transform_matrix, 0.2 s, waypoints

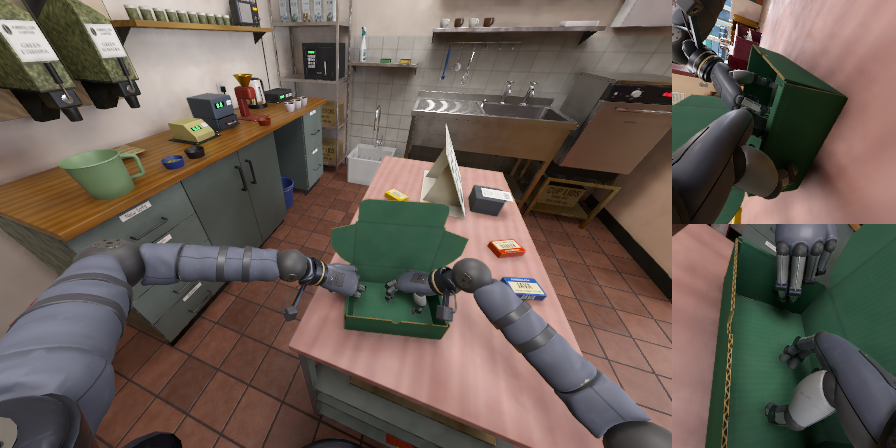R 509 -90 17, 0 -1 -100, 38 92 -1, 56, tips 15 16 125, 23 88 126, 6 86 125, -10 40 61, -21 40 55. L 511 68 39, 53 -11 -84, 9 99 -8, 14, tips 15 -34 123, 23 -64 124, 6 -60 123, -10 -43 58, -21 -40 53. Base. Camera 130 20 597, 75 17 -64, 23 -97 0
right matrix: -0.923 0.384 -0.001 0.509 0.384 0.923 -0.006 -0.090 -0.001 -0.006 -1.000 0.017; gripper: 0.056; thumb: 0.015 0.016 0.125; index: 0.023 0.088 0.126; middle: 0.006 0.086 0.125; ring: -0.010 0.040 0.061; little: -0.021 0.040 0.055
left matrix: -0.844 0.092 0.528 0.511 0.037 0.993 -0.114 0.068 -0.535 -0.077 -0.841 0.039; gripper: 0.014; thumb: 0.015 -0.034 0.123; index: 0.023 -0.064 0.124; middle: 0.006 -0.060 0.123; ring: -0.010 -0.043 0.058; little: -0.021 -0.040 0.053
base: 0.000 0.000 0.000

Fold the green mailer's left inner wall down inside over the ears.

right matrix: -0.923 0.385 -0.012 0.508 0.385 0.923 -0.020 -0.093 0.004 -0.023 -1.000 0.003; gripper: 0.063; thumb: 0.016 0.009 0.125; index: 0.023 0.089 0.126; middle: 0.006 0.090 0.125; ring: -0.010 0.040 0.058; little: -0.021 0.040 0.053
left matrix: -0.844 0.091 0.529 0.513 0.031 0.992 -0.122 0.069 -0.536 -0.086 -0.840 0.042; gripper: 0.000; thumb: 0.018 -0.059 0.113; index: 0.022 -0.052 0.120; middle: 0.005 -0.050 0.119; ring: -0.010 -0.042 0.058
